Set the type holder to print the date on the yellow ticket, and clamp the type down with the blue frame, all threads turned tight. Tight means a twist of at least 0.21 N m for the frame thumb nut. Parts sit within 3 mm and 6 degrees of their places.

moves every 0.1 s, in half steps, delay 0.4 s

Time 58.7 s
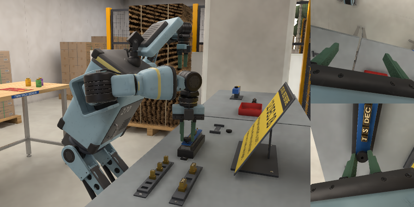C511 R531584498500600500600500497026e457532473 L540529664500600500534500594110e499490727

R498502501499610498500e501494502
R498502501500612500500
R498502501500610500500
R498502501500610500500e499490502
R498502501500612500500
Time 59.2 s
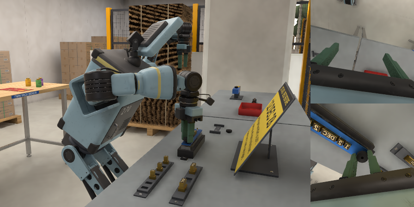C511 R531584497500600500538500407026e457531473 L540529664500600500534500594110e499490727

R499502502500612500500
R499502502499610498500e496492501
R499502502499610498500
R499502502502610499500
R499500502502610499500e499490502
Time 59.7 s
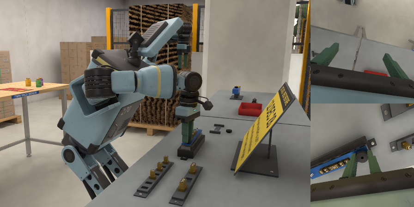C511 R531584497500600500438500421026e457529473 L540529664500600500534500594110e499490727

R499500502502612499500
R501500502502608499500
R501500502501588498500
R501500502501564498500
R501500502500534500500
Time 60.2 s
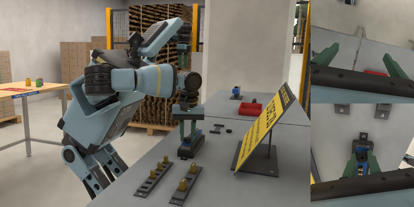C511 R531584497500600499400500503026e457527474 L540529664500600500534500594110e499490727

hold
hold
R501500502500500500510
hold
hold
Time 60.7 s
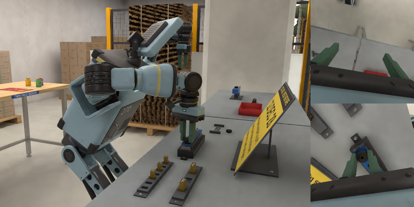C511 R530584497500600500426500567026e457526474 L540529664500600500534500594110e499490727

hold
R500500500499492498500
R500500500500452500500e498496501
R500500500500412500500
R500500500500394500500
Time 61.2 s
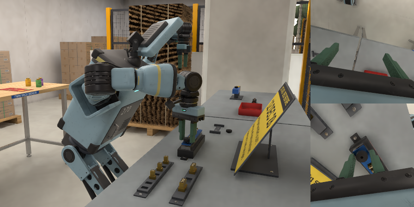C511 R531584498499600500427500568036e457526474 L540529664500600500534500594110e499490727

R499500498500390500500
R499500498500388500500e502504499
R500500500500390500500
R501500502498390501500
R500502500498390501500
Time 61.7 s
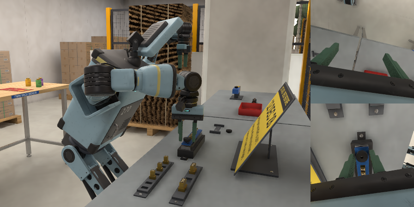C511 R530584498500600500400500509036e457527474 L540529664500600500534500594110e499490727

R499500498500390500500e500502500
R500500500501390502500
R500498500500390500500
R500500500500390500500
R500500500500390500500e502504499
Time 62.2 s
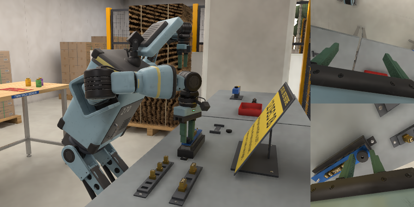C511 R531584498500600500442500418036e457529473 L540529664500600500534500594110e499490727

R500500500500388500500
R500500500500390500500
R500502500498390501500e500500500
R500500500498390501500
R500498500500390500500
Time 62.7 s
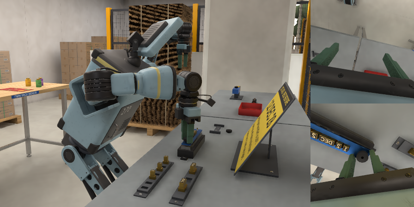C511 R531584497500600500542500409036e457531473 L540529664500600500534500594110e499490727

R500500500501390502500
R500500500501388502500e502504499
R500500500500390500500
R500500500500390500500
R500502500500390500500e500500500
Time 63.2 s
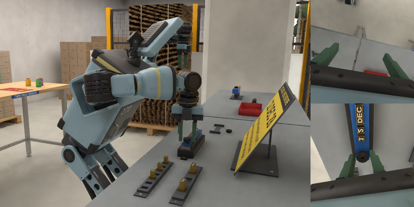C511 R530584498500600500600500491036e457532473 L540529664500600500534500594110e499490727

R500500500500394500500
R500500500498412501500
R500500500498436501500
R500500500500466500500
hold
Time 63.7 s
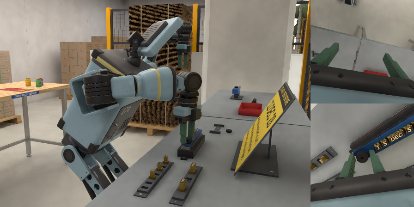C511 R531584497500600500558500581036e457533472 L540529664500600500534500594110e499490727

R500500500500498500500
R500500500500500500479
hold
hold
hold
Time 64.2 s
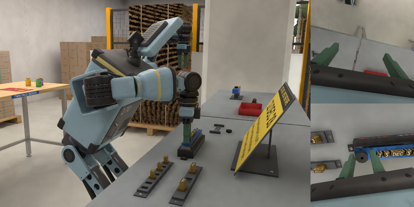C511 R530584498500600500522500598036e457534472 L540529664500600500534500594110e499490727

R500500500500508500500
R500500500500546500500
R500500500500588500500e501492502
R500500500500606500500
R500500500500610500500
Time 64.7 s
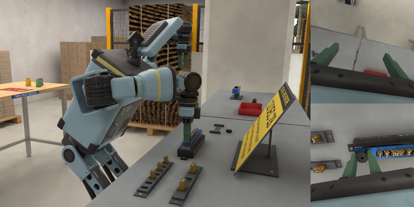C511 R530584497500600500522500598026e457534472 L540529664500600500534500594110e499490727

R500500500502610499500e498494501
R500500500501612498500
R500500500499612498500
R500500500500610500500e498496501
R500500500500610500500
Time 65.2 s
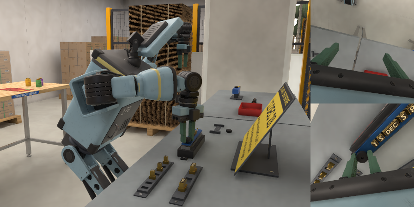C511 R530584498500600500583500556026e458533472 L540529664500600500534500594110e499490727

R500500500499610498500e496490501
R500500500499610498500
R498500501499612498500
R498500501499610498500e501494502
R498500501500610500500
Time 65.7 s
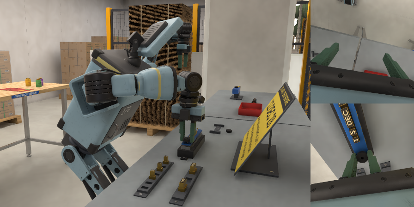C511 R531584498500600500585500447026e458532473 L540529664500600500534500594110e499490727

R498500501500610500500
R498500501500610500500e501492502
R498500501500610500500
R499500502500610500500
R499500502500612500500e499490502
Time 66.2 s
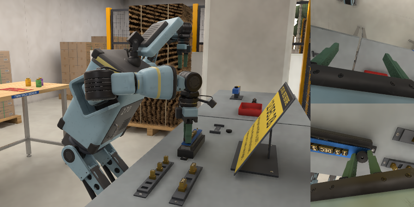C511 R531584497500600500497500400026e457530473 L540529664500600500534500594110e499490727

R499500502500612500500
R499500502500610500500
R499500502499610498500e499490502
R499500502499610498500
R499500502500604500500
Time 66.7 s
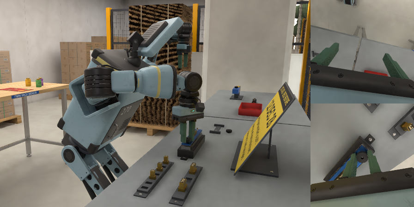C511 R531584497500600500417500444026e457528473 L540529664500600500534500594110e499490727

R501500502502574499500
R501500502501540498500
R501500502500518500500
R501500502500506500500
hold
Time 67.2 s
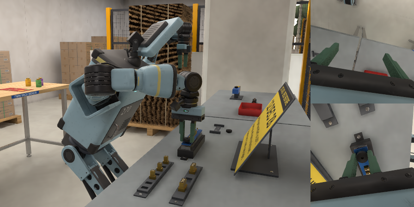C511 R530585497499600500412500548026e457527474 L540529664500600500534500594110e499490727

hold
R501500502500498500510
hold
hold
hold
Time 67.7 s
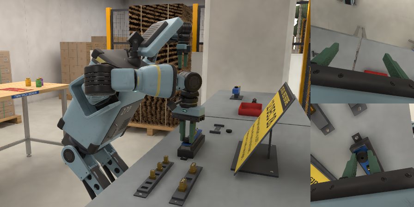C511 R530585497500600500419500559026e457527474 L540529664500600500534500594110e499490727

R500500500500476500500e498496501
R500500500500432500500
R500500500500400500500
R500500500500390500500e499506498
R500500500500390500500
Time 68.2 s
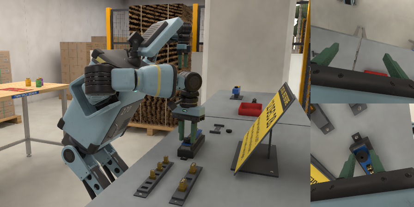C511 R531585498500600500417500556036e457526474 L540529664500600500534500594110e499490727

R500500500500390500500
R499500498500390500500e499508498
R499500498500390500500
R500500500500388500500
R500500500498388501500e502504499
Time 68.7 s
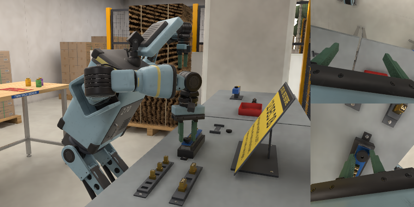C511 R531585498500600500406500466036e457528474 L540529664500600500534500594110e499490727

R500500500498390501500
R501500502500390500500
R500500500500390500500e500500500
R500500500500390500500
R500498500500390500500
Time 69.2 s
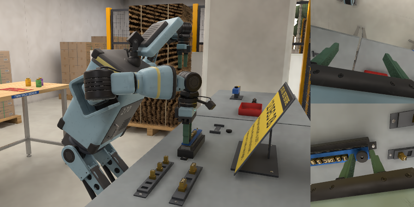C511 R530585497500600499483499402036e457530473 L540529664500600500534500594110e499490727

R500502500501390502500
R500500500500390500500e502506499
R500500500500388500500
R500500500498390501500e500500500
R500500500498390501500
